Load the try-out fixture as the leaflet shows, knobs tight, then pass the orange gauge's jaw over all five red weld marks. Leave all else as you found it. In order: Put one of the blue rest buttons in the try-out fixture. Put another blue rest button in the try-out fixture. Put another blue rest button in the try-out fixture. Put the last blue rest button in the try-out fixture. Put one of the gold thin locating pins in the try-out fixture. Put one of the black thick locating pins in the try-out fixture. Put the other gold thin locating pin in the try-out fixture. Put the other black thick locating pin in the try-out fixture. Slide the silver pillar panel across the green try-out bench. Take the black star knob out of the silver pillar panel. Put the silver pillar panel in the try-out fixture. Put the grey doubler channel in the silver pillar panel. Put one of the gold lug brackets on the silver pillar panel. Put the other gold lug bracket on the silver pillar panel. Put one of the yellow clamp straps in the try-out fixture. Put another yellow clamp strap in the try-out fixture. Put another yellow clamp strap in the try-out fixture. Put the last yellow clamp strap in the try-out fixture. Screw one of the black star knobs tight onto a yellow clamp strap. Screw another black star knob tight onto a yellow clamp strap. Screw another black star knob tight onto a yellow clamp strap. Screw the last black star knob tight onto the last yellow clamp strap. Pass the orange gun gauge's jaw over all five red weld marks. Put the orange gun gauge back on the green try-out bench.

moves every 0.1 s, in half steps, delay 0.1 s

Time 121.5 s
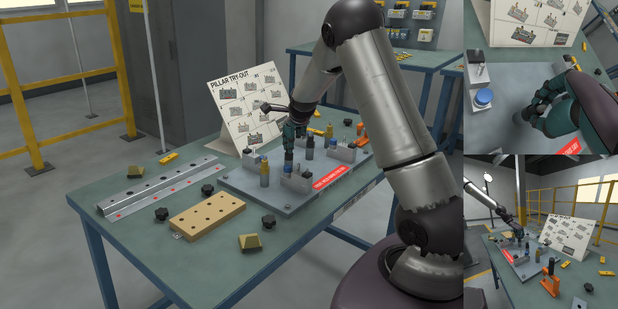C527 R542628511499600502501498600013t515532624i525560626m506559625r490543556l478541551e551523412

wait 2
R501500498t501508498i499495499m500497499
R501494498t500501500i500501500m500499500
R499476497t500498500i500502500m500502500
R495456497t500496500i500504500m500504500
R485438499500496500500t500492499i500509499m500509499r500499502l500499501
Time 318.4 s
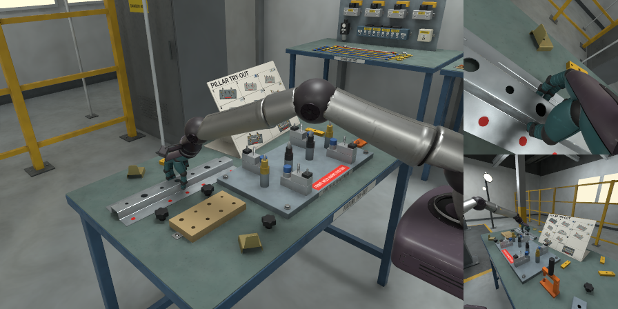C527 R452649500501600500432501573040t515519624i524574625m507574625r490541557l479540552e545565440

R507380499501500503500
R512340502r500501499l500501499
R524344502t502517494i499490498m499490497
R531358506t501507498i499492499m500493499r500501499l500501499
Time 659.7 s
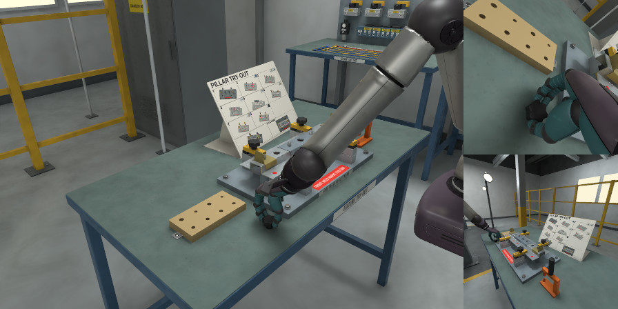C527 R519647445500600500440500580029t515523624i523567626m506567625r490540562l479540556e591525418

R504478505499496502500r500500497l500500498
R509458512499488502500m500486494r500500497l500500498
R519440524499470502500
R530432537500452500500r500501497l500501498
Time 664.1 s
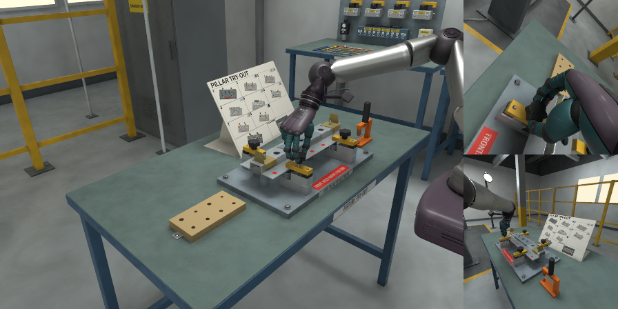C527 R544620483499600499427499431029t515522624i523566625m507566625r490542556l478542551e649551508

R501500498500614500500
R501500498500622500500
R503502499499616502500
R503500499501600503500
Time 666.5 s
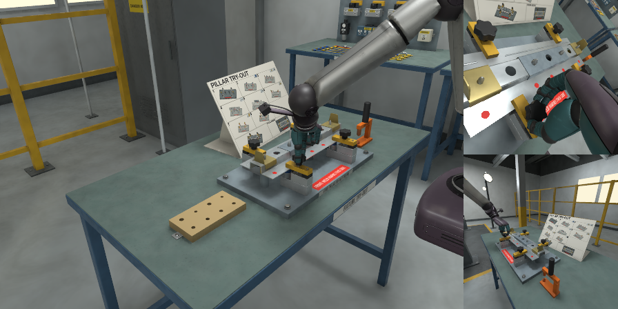C527 R545621484501600501527499596029t516523624i523567625m507567626r490543556l478542551e609515445

R502498513497498501500t501509498i500495499m500495498
R488498525497488501500t500499500i500501500m500501500
R473498537499478502500t500498500i500503500m500503500
R469500552500470500500t501498499i500506500m500506500
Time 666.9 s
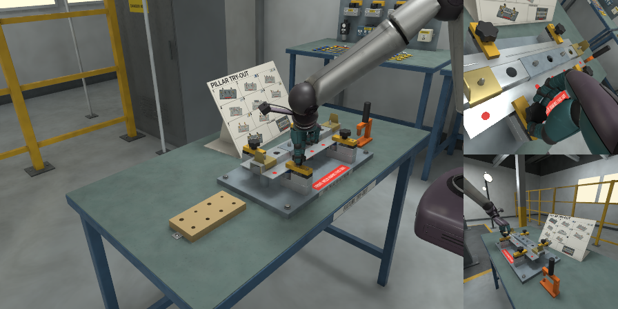C527 R543621486500600500522500598036t514516625i523567625m506567625r490543556l478542551e609515446

R482500558500466500500t502498499i500509500m500509500r500500503l500500502
R504500555500464500500t501501499r500498506l501498505
R525500546500462500500t499504500r500499503l500499503
R541500525500462500500t497507500r500498505l501498505
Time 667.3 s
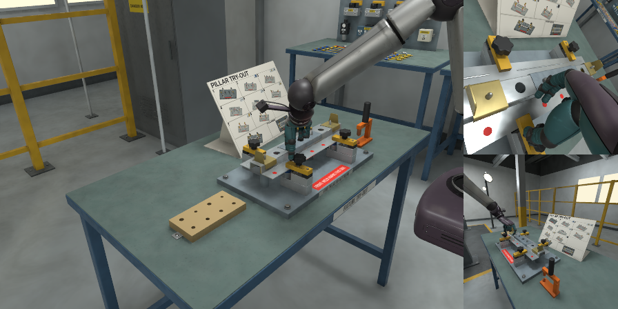C527 R541621494500600500503500600050t521511624i523576625m506576625r490542561l478540555e611514448

R549500506501462498500t494507500r500499505
R547500480501462498500
R535502458501460498500t489497501l500500502
R509504443500460500500t490492501
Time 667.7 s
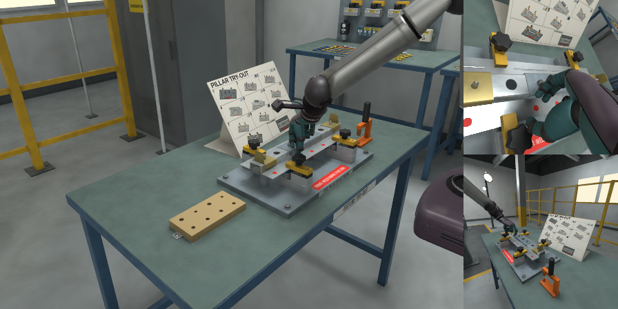C527 R547620494500600500484500599034t516527623i523576625m506576625r490541565l479539559e618511446

R485504439500460500500t494488501
R461504451500462500500t499487501
R445502467500462500500t503489501
R439500491500462500500t507494501
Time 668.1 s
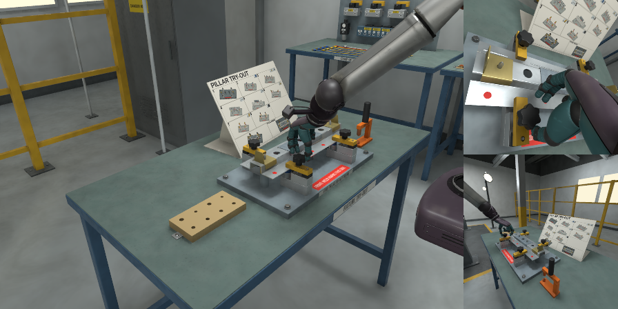C527 R543621486500600500464500593049t506512624i523576625m506576625r490541566l478539560e620511445

R440500513500462500500t509499501
R457500533500462500500t509504501
R478500545500462500500t507508500
R503500548502462501500t504511500
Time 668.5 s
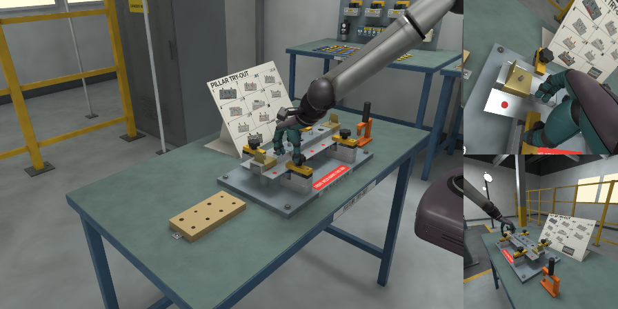C527 R535621489500600500446501584055t518506625i523576625m506576625r490541566l478539560e617512449

R525500541502464501500t499512499
R542500523502462501500t495510499
R552502501500462500500t493504500
R548502474500462500500t491497501
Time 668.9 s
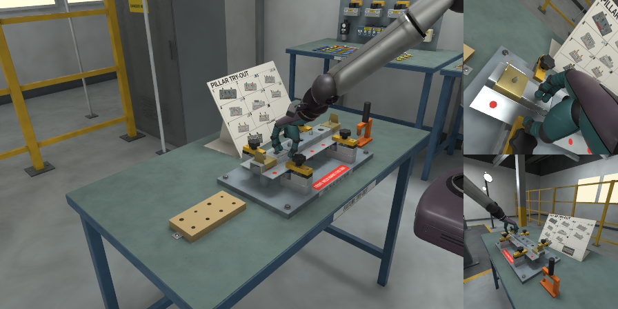C527 R538621494500600500431500572034t522527623i523576625m506576625r490541566l478539560e622511451

R538504452500462500500t490491502
R514504437501460498500t492485502
R492504432500460500500t498481502
R466502442500462500500t504483502
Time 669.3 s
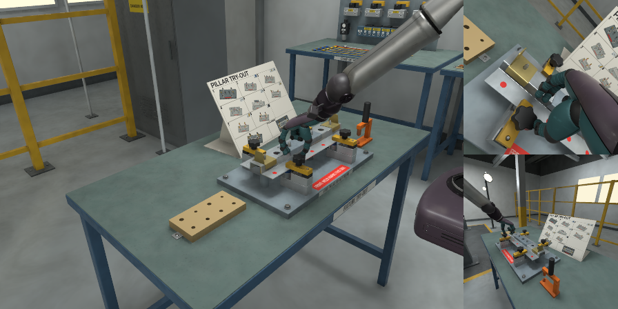C527 R543621487500600500417500556043t505518623i523576625m506576625r490541566l478539560e628510451

R450502459500462500500t508491501
R442502484500462500500t510498501
R446502507498462499500t510504501
R461500529498462499500t507509500
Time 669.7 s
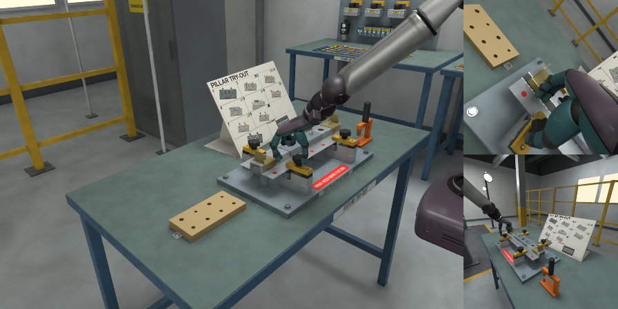C527 R535622482501600500408500538058t516503624i523576625m506576625r490541566l478539560e627513459

R481500542499462502500t503513500
R508498543499462502500t497514500
R531500540499462502500t492511500
R550500521500462500500t489503500
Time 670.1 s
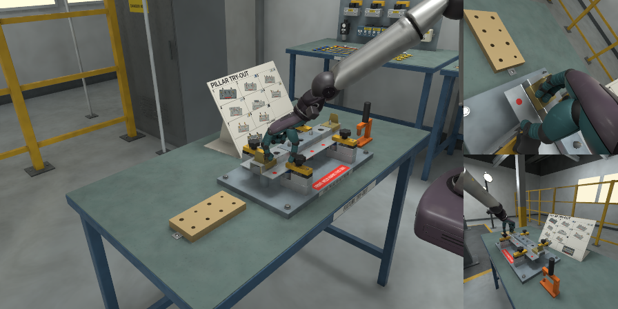C527 R532621487500600500402500520037t524524624i523576625m506576625r490541566l478539560e632519476

R560502499500462500500t490495500e587546575
R556502469500460500500t492489501e576540558
R542502448499460502500t497485502e560538549
R520500435499460502500t502484502e531534542
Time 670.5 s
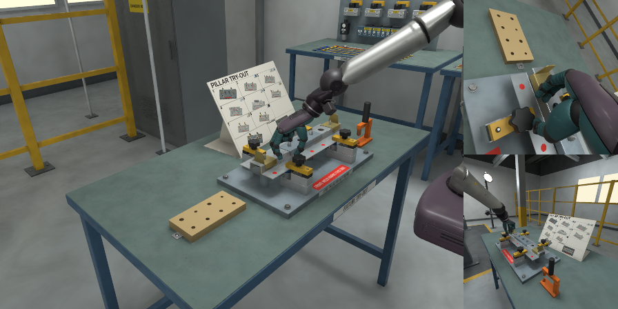C527 R540622487500600501400500500039t507522623i523576625m506576625r490541566l478539560e644525486

R496500432499462502500t506489501e505536541
R473500442500462500500t509496501e482544549
R457500458498462499500t509502501
R451500482500462500500t508507500
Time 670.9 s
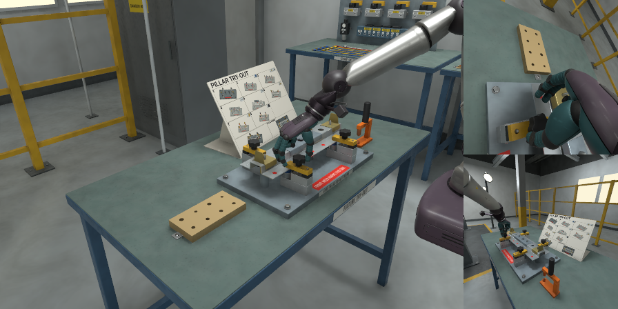C527 R539622477500600500402500479057t514504624i523576625m506576625r490541566l478539560e644531493

R453500506500462500500t504511500
R468500528500462500500t499514500
R488500543500462500500t496512500
R513502546499462502500t493506500
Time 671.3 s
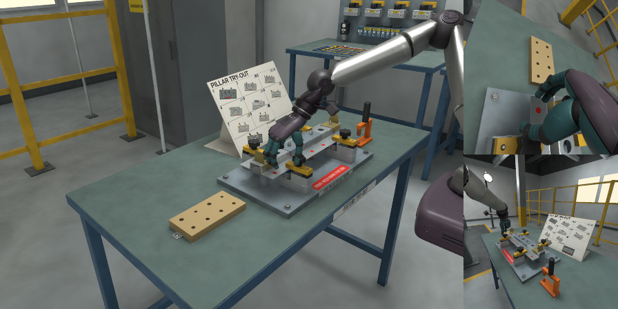C527 R532621479500600500408501460040t525521624i523576625m506576625r490541566l478539560e640543502

R538502539499462502500t491499500
R556502519500460500500t489493501
R565502497500460500500t491487501
R563504473500460500500t496483502
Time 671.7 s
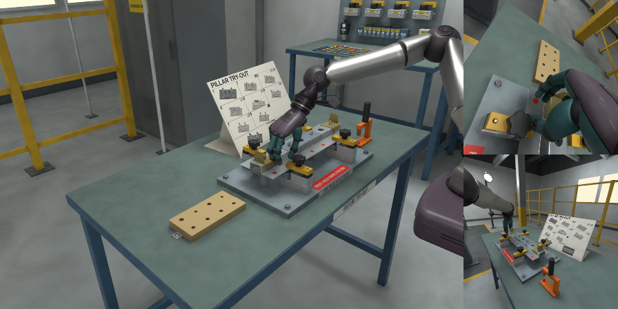C527 R538622484500600501418500443034t509528622i523576625m506576625r490541566l478539560e645552508

R553502454498464499500t503483502
R543500455498472499500t506490501
R532500472t510497501
R514498508t509502501
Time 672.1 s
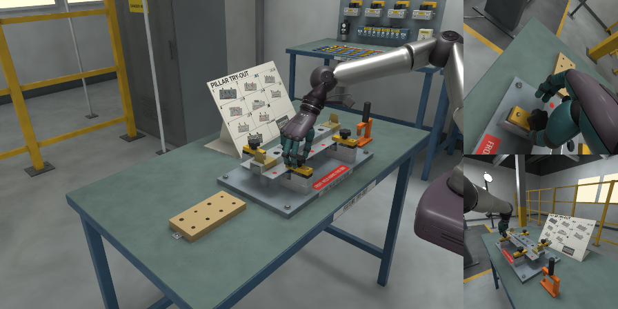C527 R545622478500600500428500430052t511509624i523576625m506576625r490541566l478539560e649555510

R499496536t505506501
R491496541t501507500e496520511
Ri500495500m500495500
R499500511t499505500
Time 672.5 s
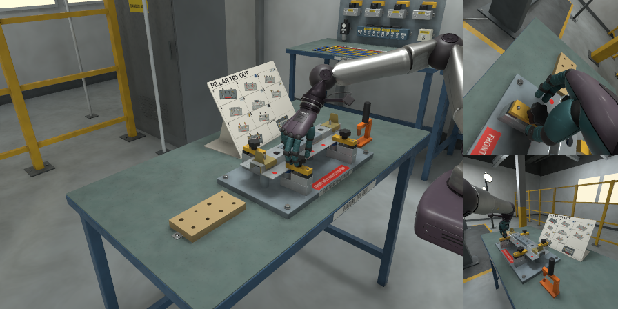C527 R545622483500600500429500430044t515516625i523575625m506575625r490541566l478539560e649557511

R502504501t500505500i500495500m500495500
Rt500505500i500495500m500495500
Rt500505500i500495500m500499500
Rt500505500i500495500
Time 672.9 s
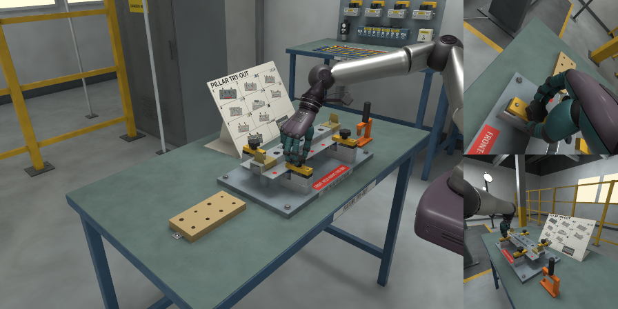C527 R544622483500600500429500430033t515521625i523569626m506571626r490541566l478539560e649557511

Rt500501500i500499500m500499500
Rt501511498i499494499m500493498r500500499l501500499
Rt502523494i499489497m499487496r500500497l501500497
R501500498500508500500t503531490i498484495m499483494
R501500498500546500500r500500497l501500497
R501498498500588500500t503531489i498483495m500483494r500500497l501500498
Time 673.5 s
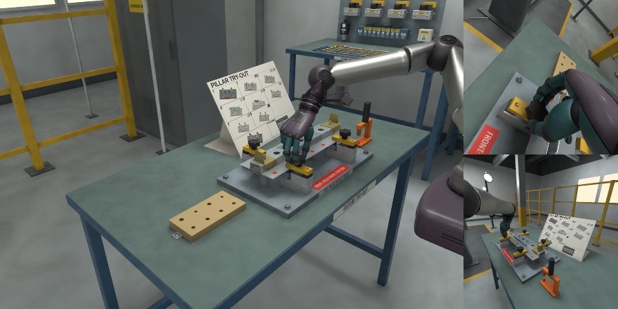C527 R544622483500600500428500431029t515524624i524567625m506568625r490541563l479539557e649556510

R503498499502614501500m500485494l500500498
R504500497502618501500r500500497l500500498
R504500497502612501500
R504500497500600500500t505531489r500501497l500501498
